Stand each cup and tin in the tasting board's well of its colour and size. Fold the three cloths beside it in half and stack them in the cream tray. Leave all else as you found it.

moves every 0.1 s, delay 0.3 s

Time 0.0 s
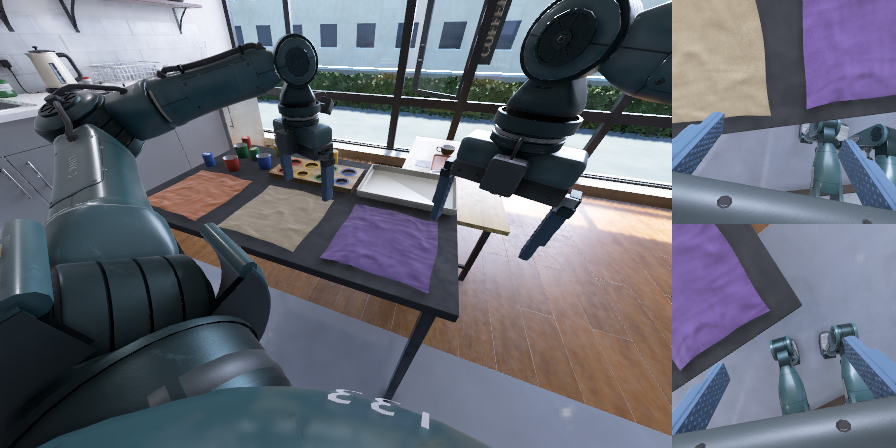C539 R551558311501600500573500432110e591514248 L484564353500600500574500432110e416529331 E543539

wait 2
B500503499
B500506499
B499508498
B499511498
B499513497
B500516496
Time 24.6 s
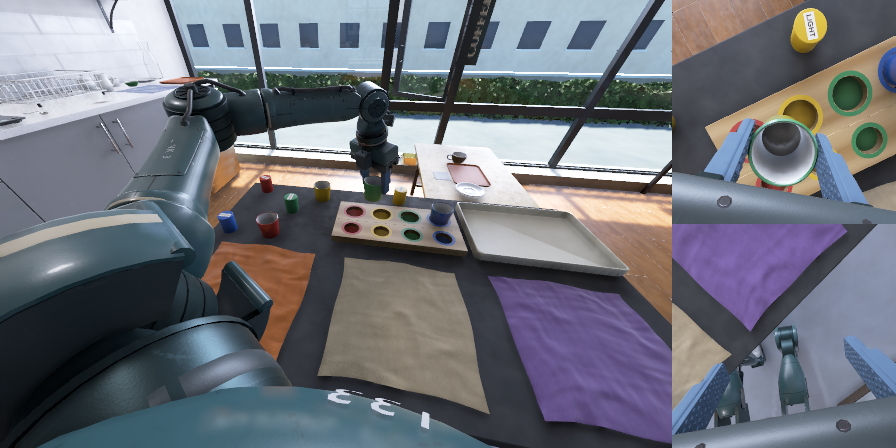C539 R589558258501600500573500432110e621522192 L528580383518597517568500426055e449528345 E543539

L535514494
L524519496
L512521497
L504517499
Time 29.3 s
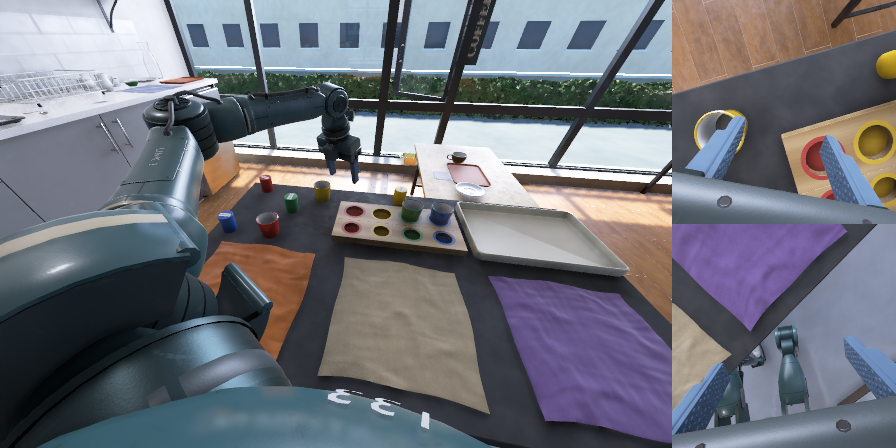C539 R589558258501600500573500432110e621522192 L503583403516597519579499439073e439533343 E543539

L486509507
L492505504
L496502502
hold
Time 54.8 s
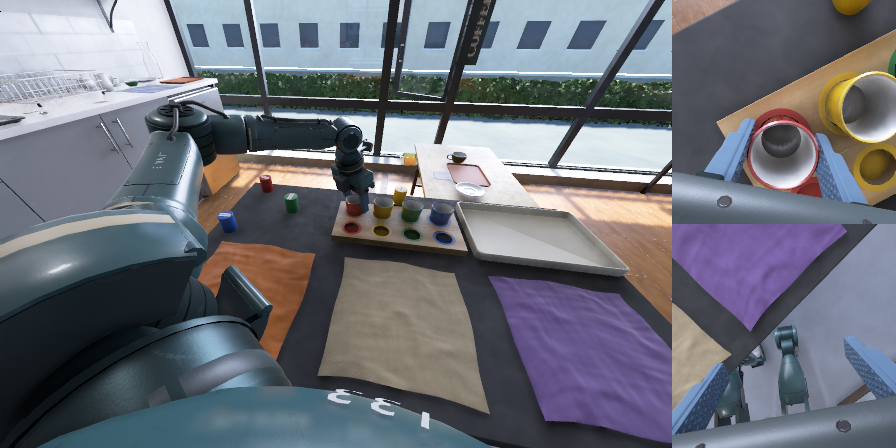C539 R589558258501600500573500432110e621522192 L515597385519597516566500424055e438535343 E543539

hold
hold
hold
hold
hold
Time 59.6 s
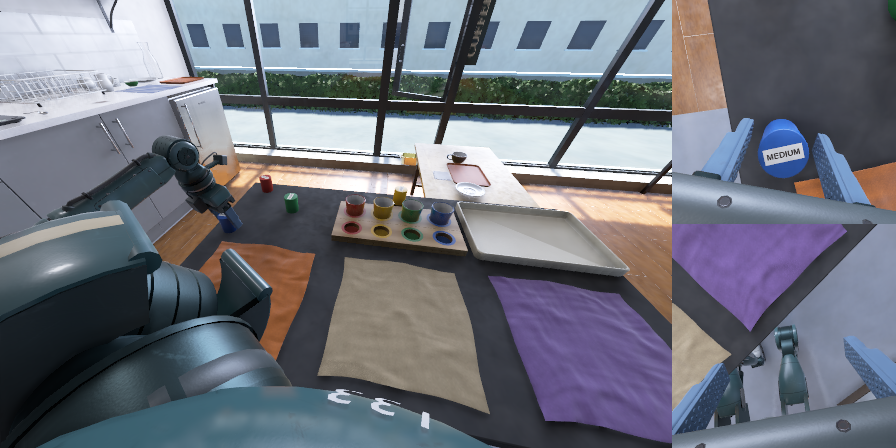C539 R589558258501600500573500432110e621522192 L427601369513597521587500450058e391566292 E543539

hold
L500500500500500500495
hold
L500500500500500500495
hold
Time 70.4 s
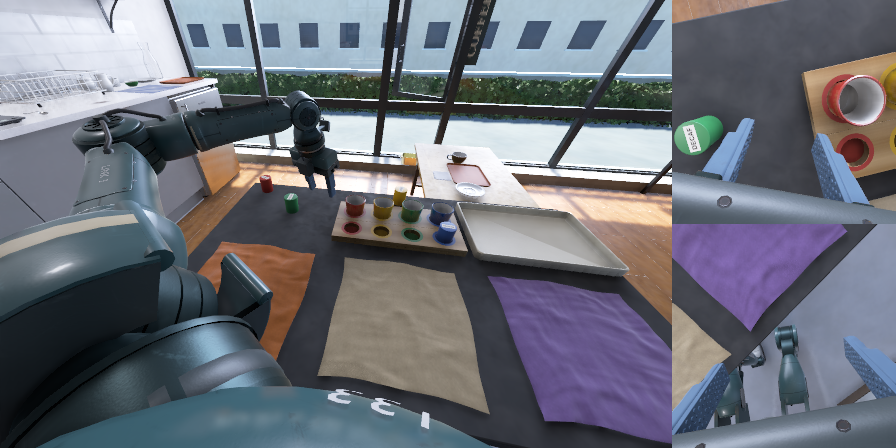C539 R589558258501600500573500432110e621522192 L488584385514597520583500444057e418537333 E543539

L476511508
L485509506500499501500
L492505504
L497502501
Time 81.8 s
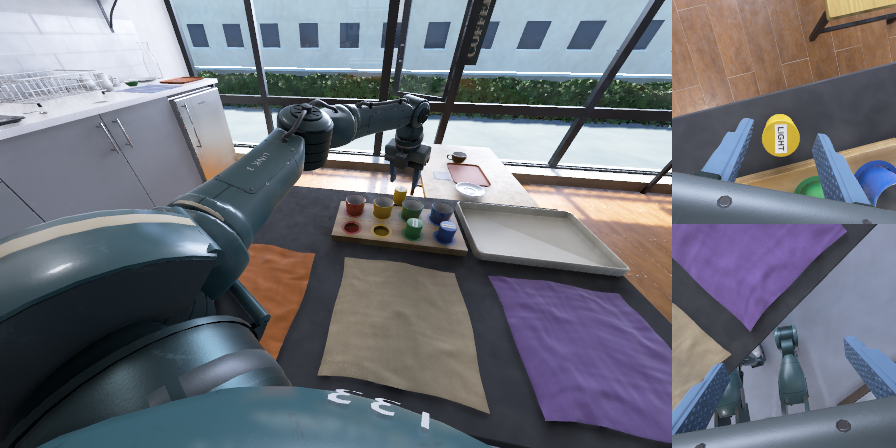C539 R589558258501600500573500432110e621522192 L551589404514597519581500441058e487535343 E543539

L499517500
L499514500
L500508500
hold
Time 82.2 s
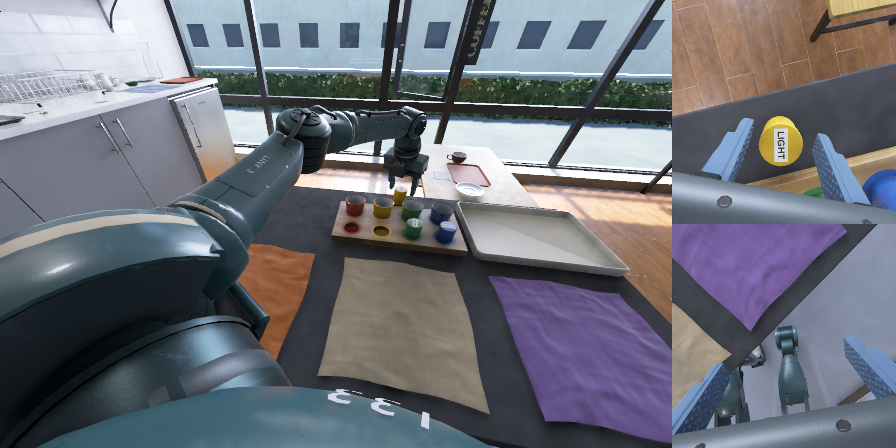C539 R589558258501600500573500432110e621522192 L551596403514597521581500442058e486537344 E543539

L500501500
hold
hold
L500500500500500500495
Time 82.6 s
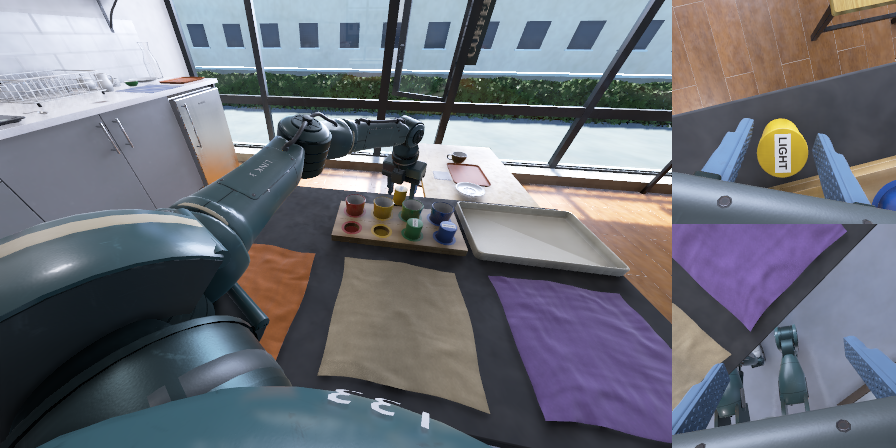C539 R589558258501600500573500432110e621522192 L551600403514597520582500442058e486539344 E543539

hold
hold
L500500500500500500495
hold
L500500500500500500495
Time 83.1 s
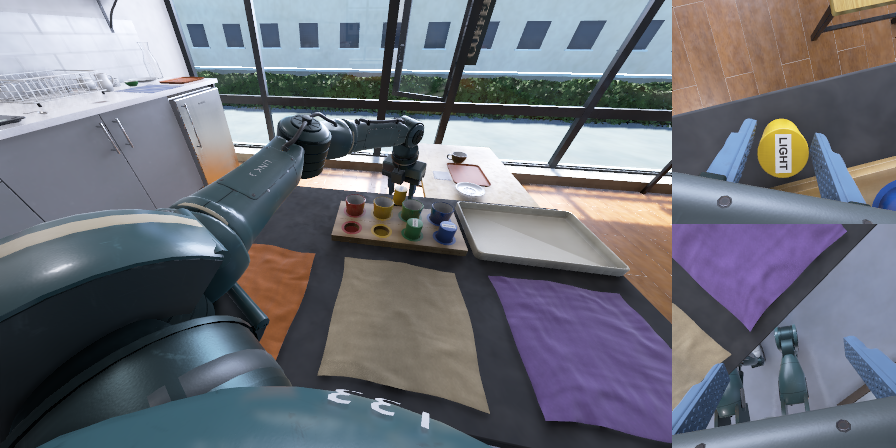C539 R589558258501600500573500432110e621522192 L551600403514597520582500442053e486539344 E543539

hold
L500500500500500500495
hold
L500500500500500500495
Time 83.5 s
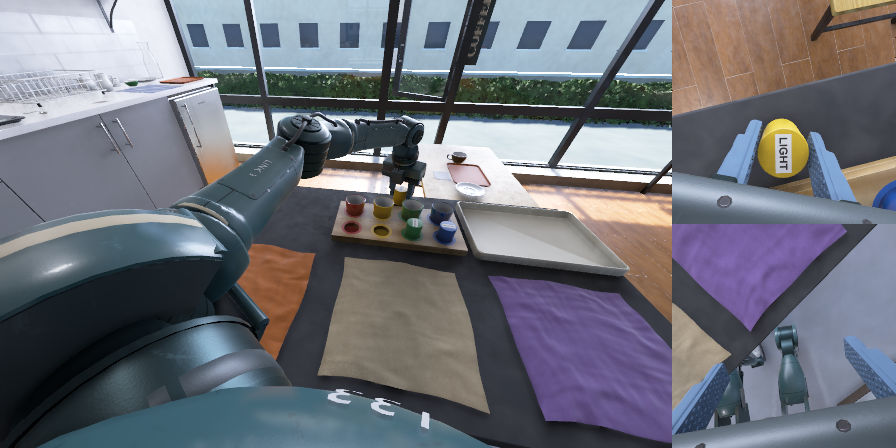C539 R589558258501600500573500432110e621522192 L551600403514597520582500442043e486539344 E543539

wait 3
L500500500500500500505
hold
hold
L500497500
L500492500
L500485500
L500480499
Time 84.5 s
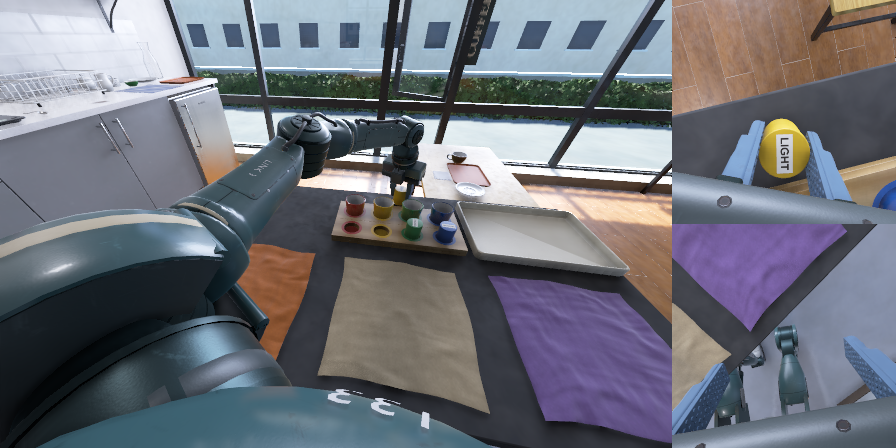C539 R589558258501600500573500432110e621522192 L551600403514597520582500442038e486539344 E543539

L500473498
L498468496
L494469489
L489476480e473478503
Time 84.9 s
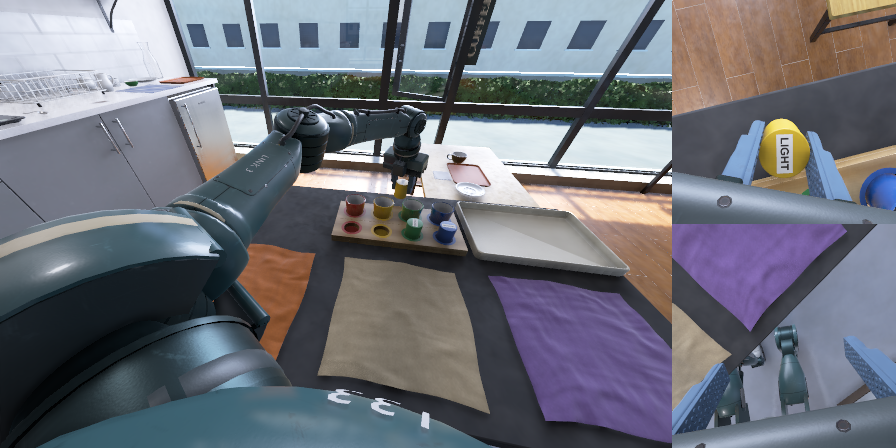C539 R589558258501600500573500432110e621522192 L551593403515597520581500442038e485536344 E543539

L486486473500501500500
L484495468499502500500
L483500467
L484500468499501500500
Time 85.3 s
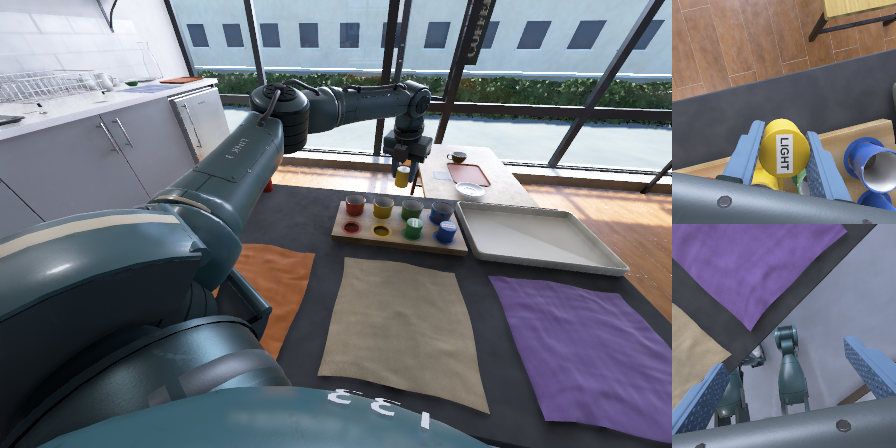C539 R589558258501600500573500432110e621522192 L547581397515597521581500442038e478528345 E543539

L484500468499502500500
L484500467e474495498
L484502467499502500500
L484506469
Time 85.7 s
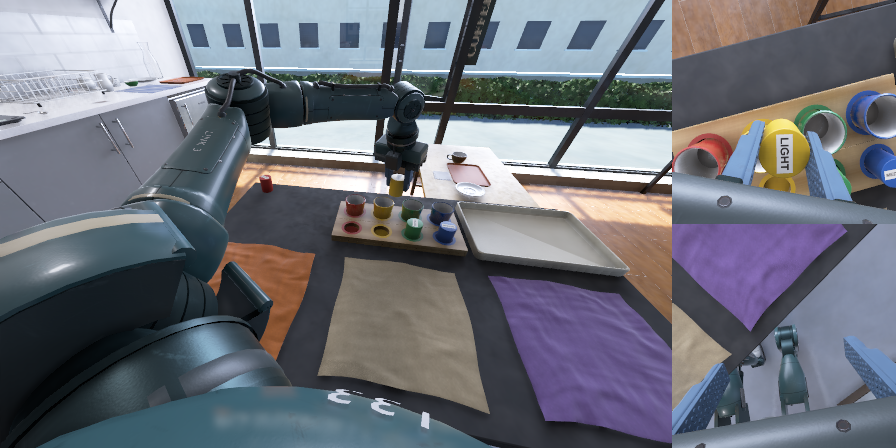C539 R589558258501600500573500432110e621522192 L540580382515597521580500440038e463525346 E543539

L486514473
L489521477
L493524485
L496521493
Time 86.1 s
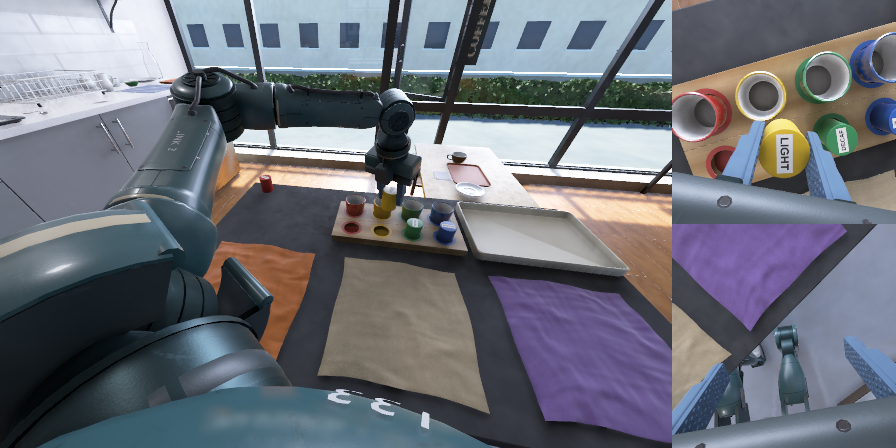C539 R589558258501600500573500432110e621522192 L533582368516597520579500438038e452524345 E543539

L498515498
L500509500
L500504500500501500500
L500501500
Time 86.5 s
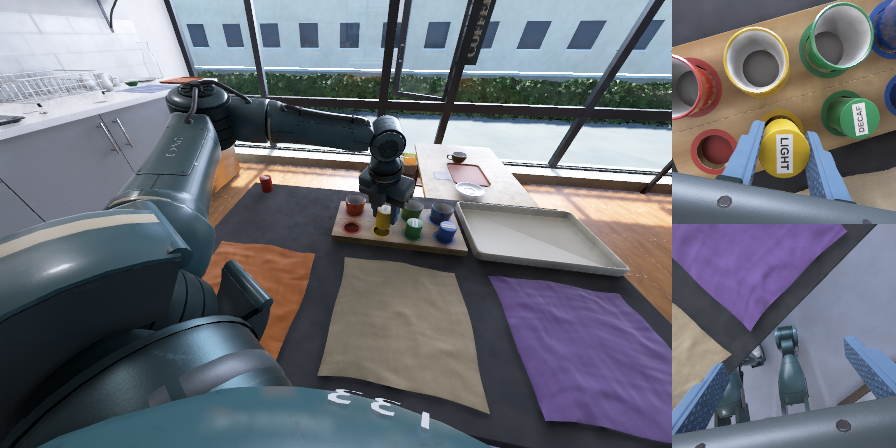C539 R589558258501600500573500432110e621522192 L530591363515597520579500438038e448528345 E543539

hold
hold
L500502500
L500503500
L500505500e501498500
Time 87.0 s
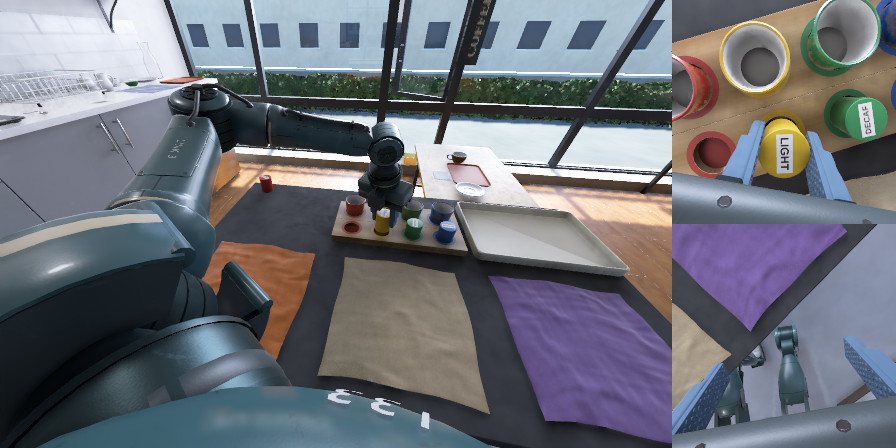C539 R589558258501600500573500432110e621522192 L530593363516597520578500438038e448529345 E543539

L500505500
L500505500
L500506500
L500506500
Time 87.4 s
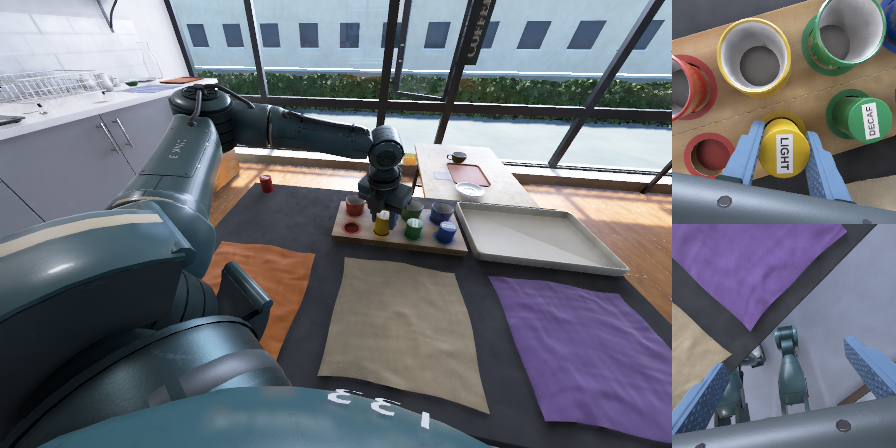C539 R589558258501600500573500432110e621522192 L530595363516597520578500438038e449529345 E543539

L500505500
L500503500
L500502500
hold
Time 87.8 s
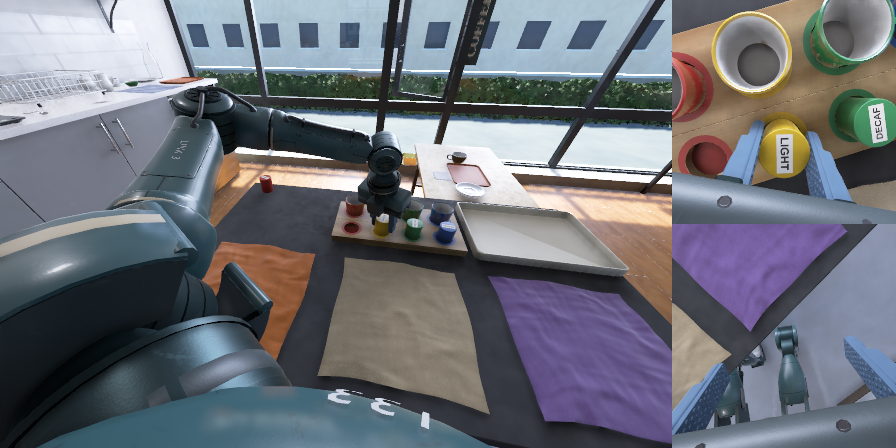C539 R589558258501600500573500432110e621522192 L530597363515597520578500438038e449530345 E543539

hold
L500500500500500500513
hold
hold
hold
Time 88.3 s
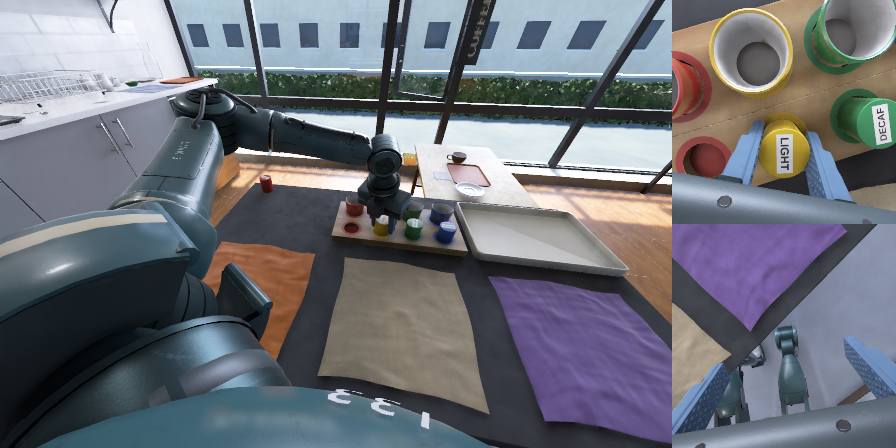C539 R589558258501600500573500432110e621522192 L530598363516597520578500438038e449530345 E543539

hold
hold
L500497500
L500492500
L500484500
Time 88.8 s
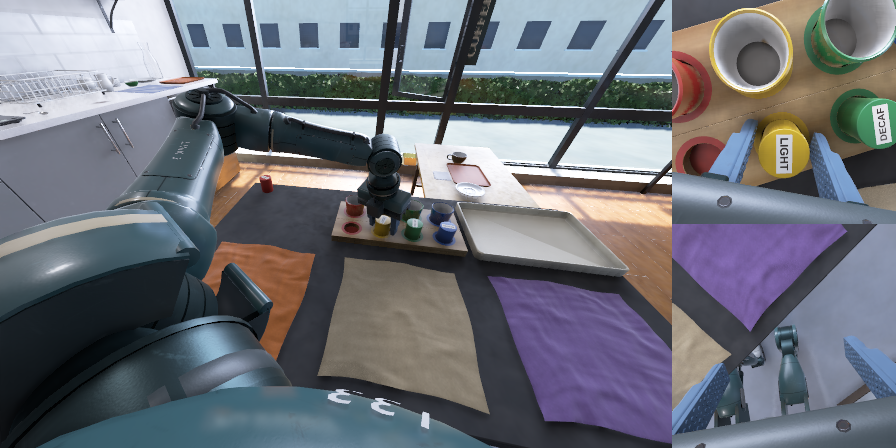C539 R589558258501600500573500432110e621522192 L530598363516597520578500438051e449530345 E543539

L498477501500499500500
L490473507500498500500
L481474513500496500500
L473483519500494500500
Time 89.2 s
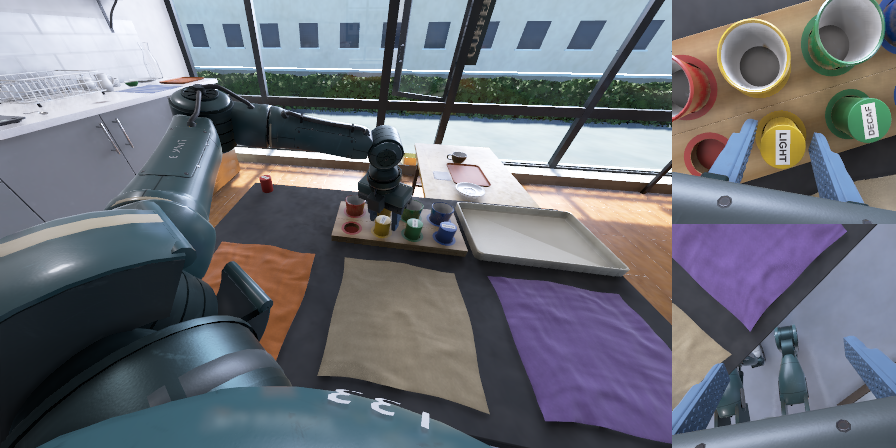C539 R589558258501600500573500432110e621522192 L530593363516597520578500438051e448529345 E543539

L468492522500494500500e475502493
L465497524500495500500e474504492
L464499524500495501500
L464501524500495501500
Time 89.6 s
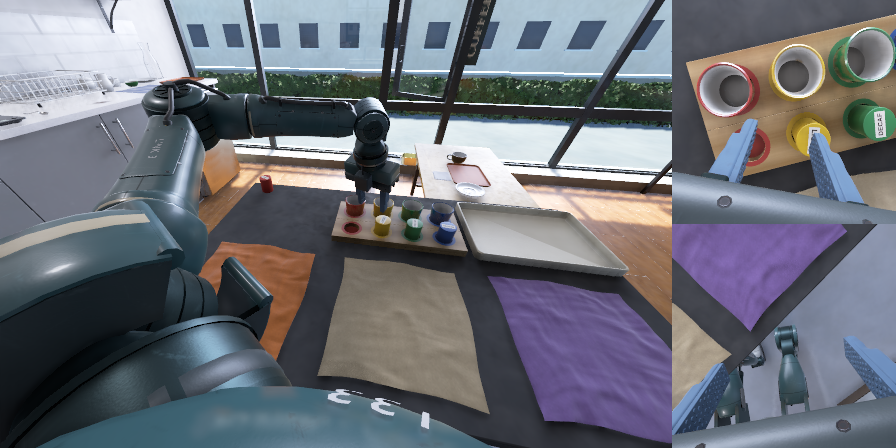C539 R589558258501600500573500432110e621522192 L521584369515597521582500443051e441528343 E543539

L465500524500495500503
L465500524500495500500
L465500524500496500500
L465501524500496501500
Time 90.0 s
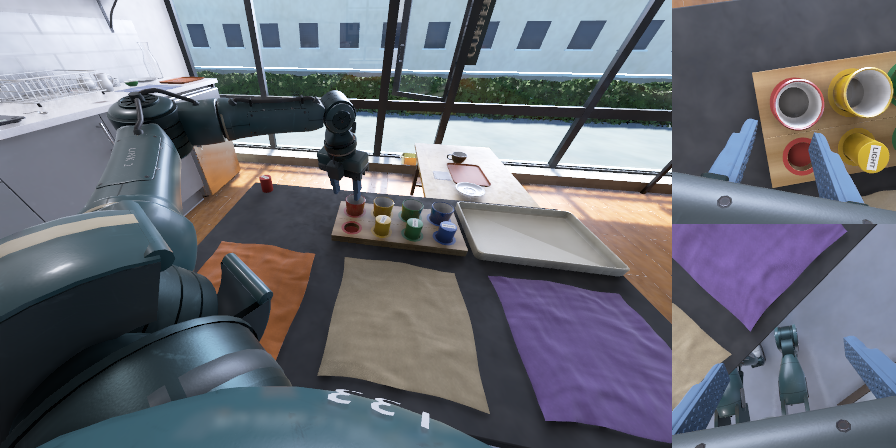C539 R589558258501600500573500432110e621522192 L505583380513597521586500449051e430531340 E543539

L465501524501496501500
L465500524501496500500
L465500524500496500503
L465500524500496500500
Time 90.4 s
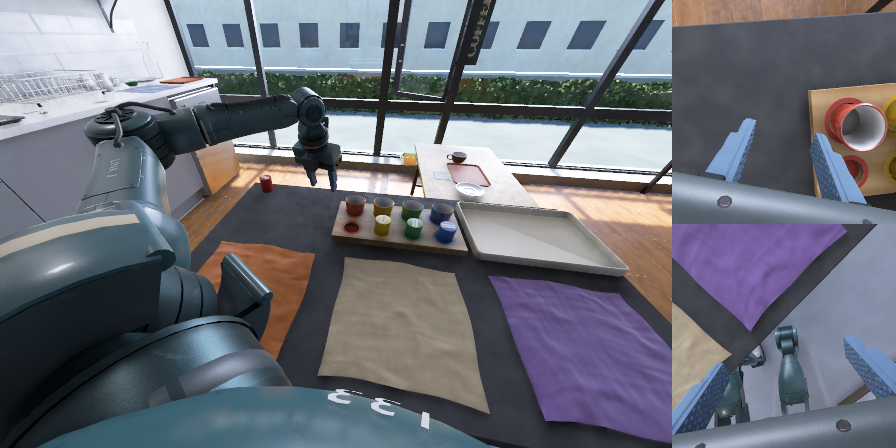C539 R589558258501600500573500432110e621522192 L489584390511597522589500455054e422535336 E543539

L465501523500496501500e494500495
L464501523500496501500
L465500524501496500500
L465501524501496500500
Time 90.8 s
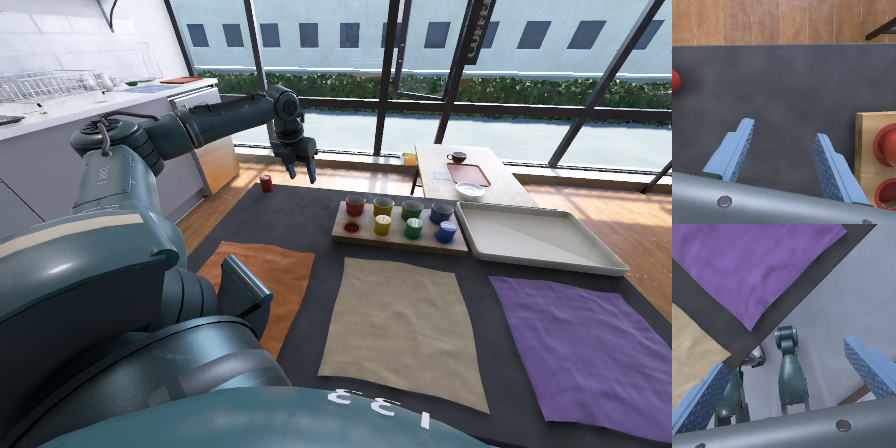C539 R589558258501600500573500432110e621522192 L473584401510597522592499461057e418538334 E543539

L465501524500496500500
L465502524500496501500
L467504523501495501500
L472508518500496500500
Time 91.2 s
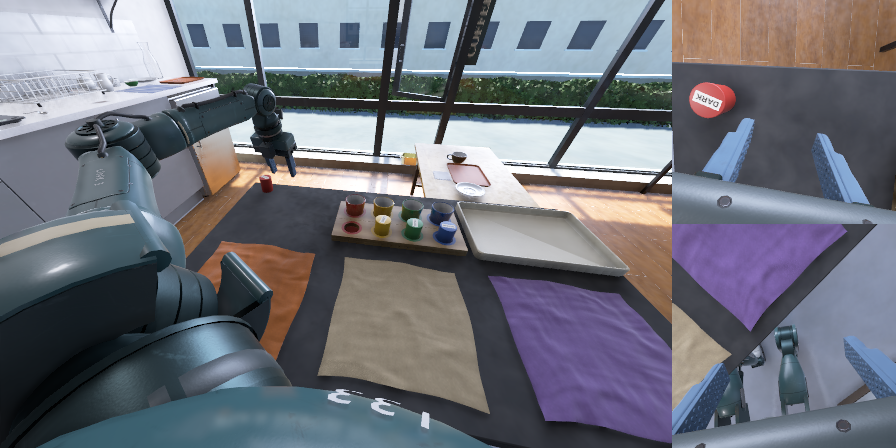C539 R589558258501600500573500432110e621522192 L457584411509597523594499466057e417538333 E543539

L479511514500497500500
L487509509
L492506505501499501500
L497502503
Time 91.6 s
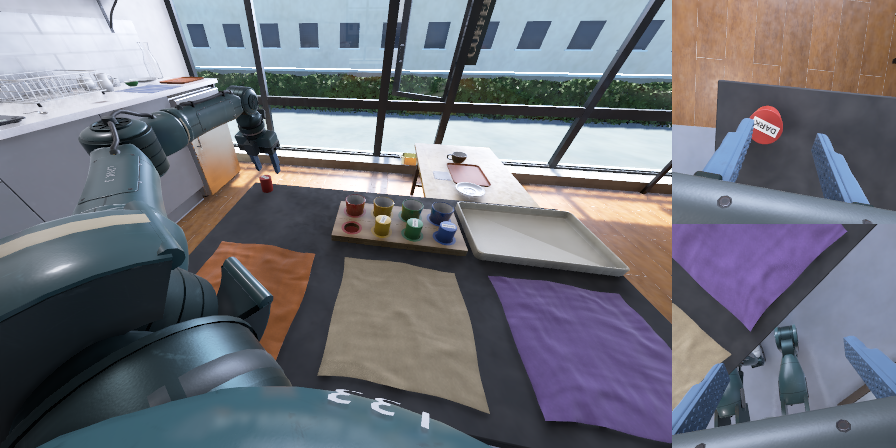C539 R589558258501600500573500432110e621522192 L444587420508597523596499472057e420538335 E543539

hold
hold
hold
L500503499
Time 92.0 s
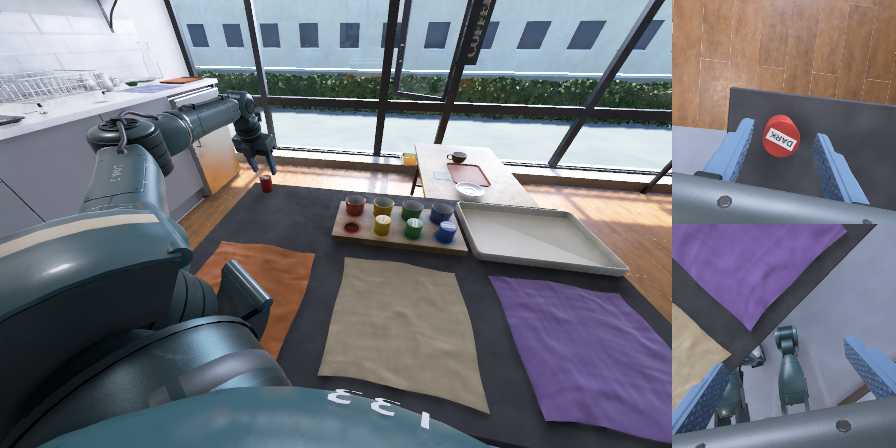C539 R589558258501600500573500432110e621522192 L441589422507597524596500473057e421538336 E543539

L500507499
L500512499
L500517499
L499520499e500501500
L499518499
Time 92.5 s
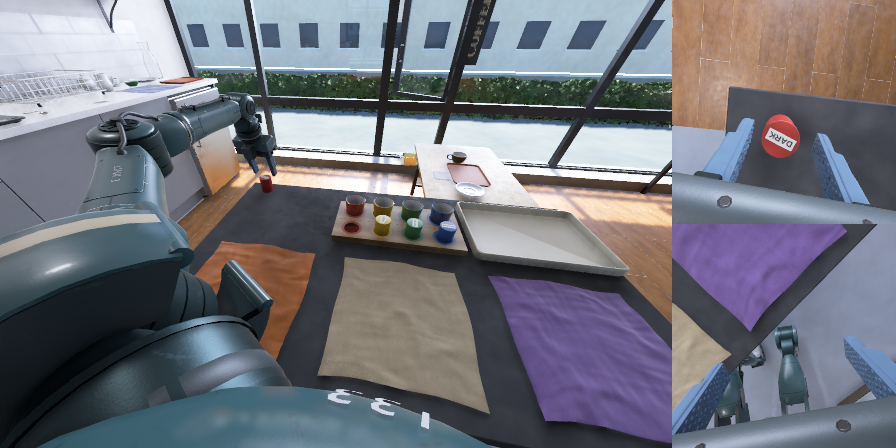C539 R589558258501600500573500432110e621522192 L441591422506597524596500473057e421538336 E543539

L500512500
L500509499
hold
hold
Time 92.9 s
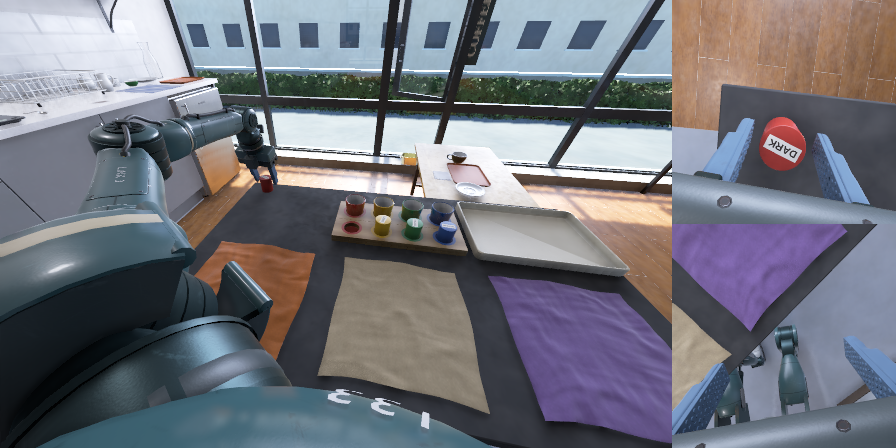C539 R589558258501600500573500432110e621522192 L441598422506597524596500473057e420539335 E543539

hold
L499500500499500500495
hold
L500500500500500500495
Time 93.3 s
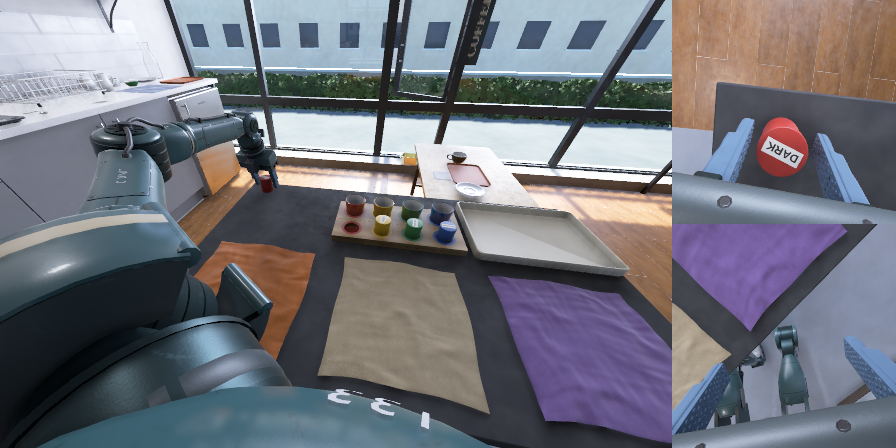C539 R589558258501600500573500432110e621522192 L441601421506597524596500473057e420540335 E543539

hold
L500500500500500500495
hold
L500500500500500500495
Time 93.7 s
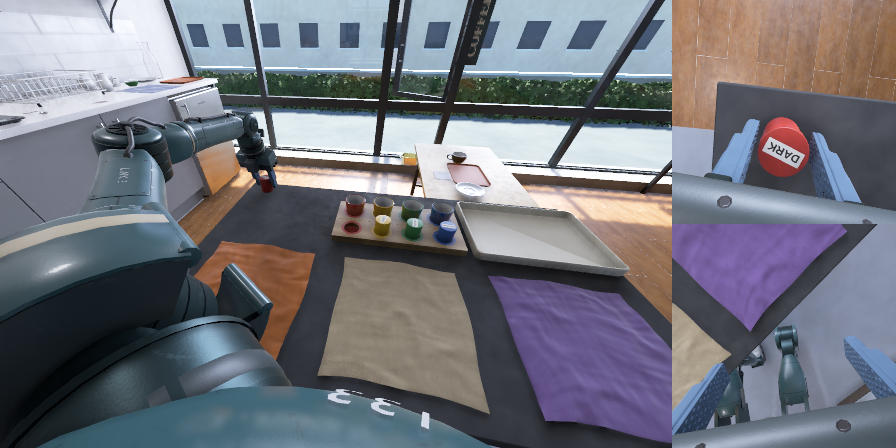C539 R589558258501600500573500432110e621522192 L441601421506597523596500473047e421540336 E543539

hold
L500500500500500500495
hold
hold
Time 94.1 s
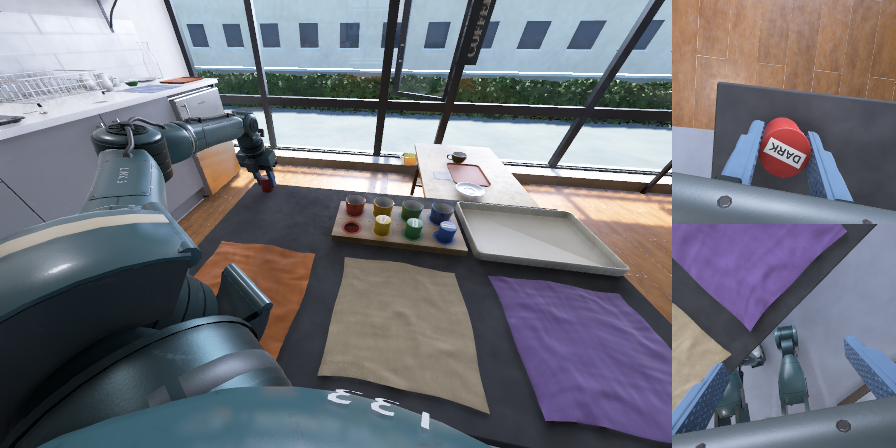C539 R589558258501600500573500432110e621522192 L441601421507597524596500473038e421540336 E543539

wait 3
L500497500
L500492500
L500485500
L502480499
L511479492500502500500
L521481484500504500500
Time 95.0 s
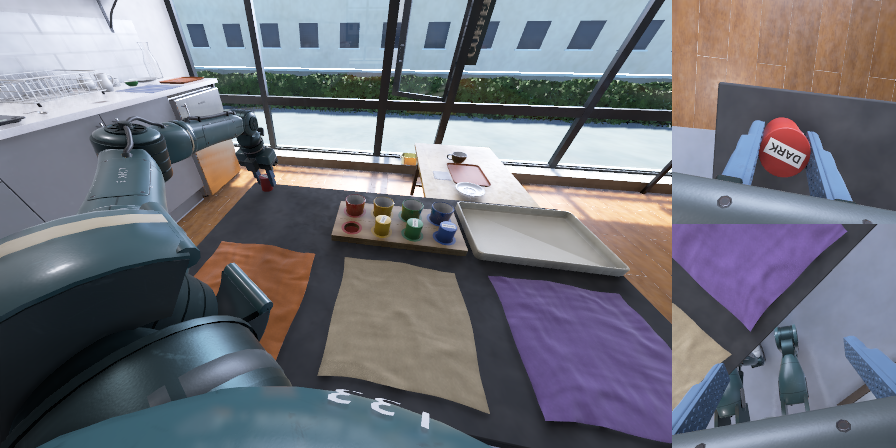C539 R589558258501600500573500432110e621522192 L441599421506597523596500473038e420540336 E543539

L526488479500505500500
L529496477500505500500
L530500476500505499500
L530500476499505499500
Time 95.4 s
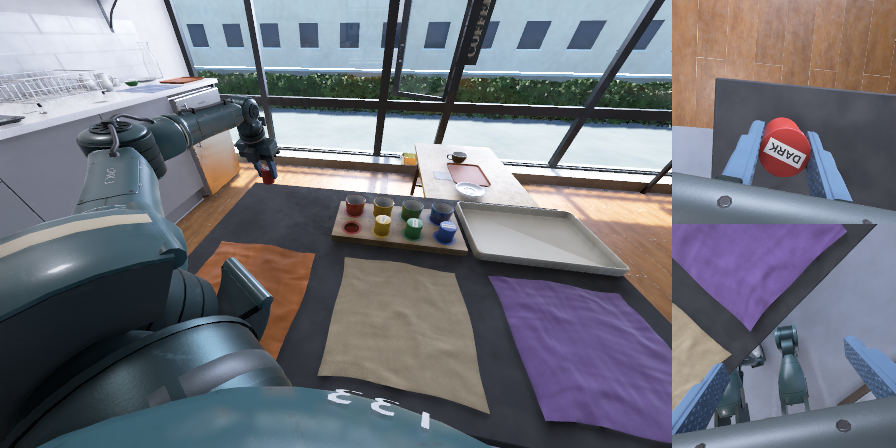C539 R589558258501600500573500432110e621522192 L445590418507597524595500470038e418539334 E543539

L530500476499505500500
L530501476500505500500
L530501476500505499500
L530500476499505499500
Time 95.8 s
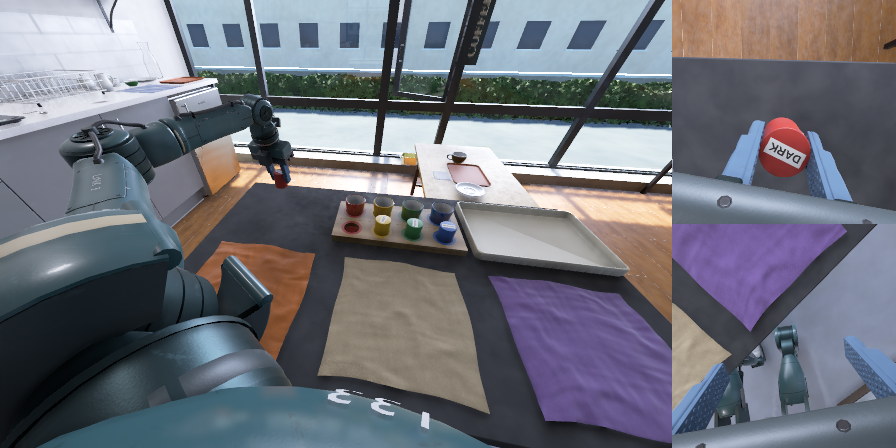C539 R589558258501600500573500432110e621522192 L458589407509597523593500463038e414540331 E543539

L530500476499505500500
L531500476500505500500e506495503
L530500476500504500500e506493504
L530499476500504499500e508493505
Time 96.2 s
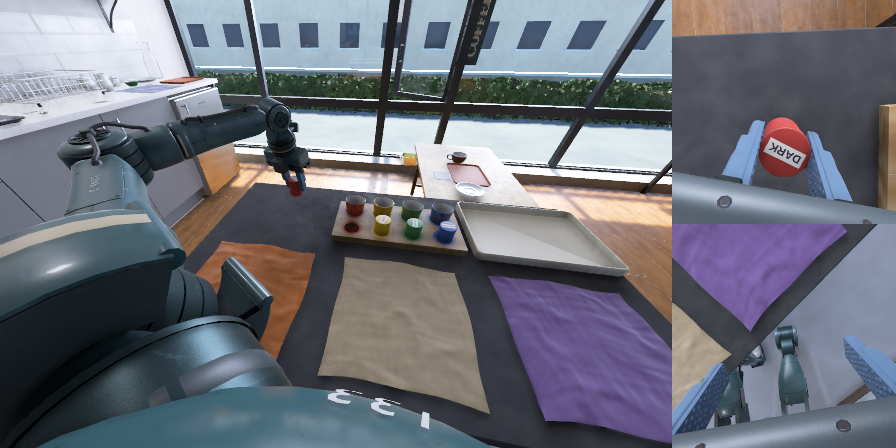C539 R589558258501600500573500432110e621522192 L472589397511597522590500456038e414541331 E543539

L529501476499505499500
L530500476499505500500
L530500476500505500500
L529500476500505500500
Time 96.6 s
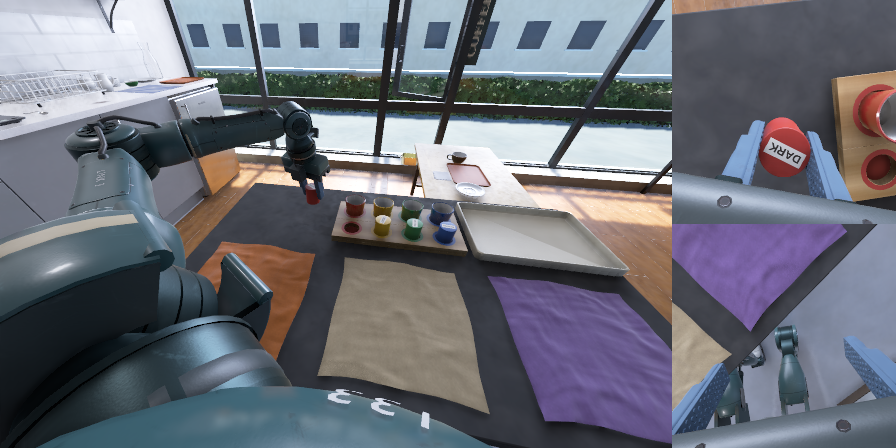C539 R589558258501600500573500432110e621522192 L485589386512597522587500450038e416538333 E543539

L529502476500505500500
L529504477500505499500
L524506481500504499500
L517508485499503500500
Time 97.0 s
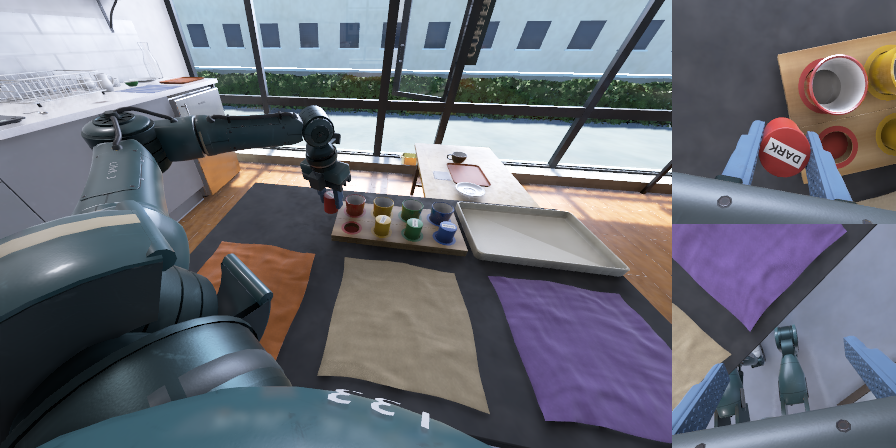C539 R589558258501600500573500432110e621522192 L498589376514597521583500444038e422536336 E543539

L511507490e510496504
L507505495500501500500e505496502
hold
hold
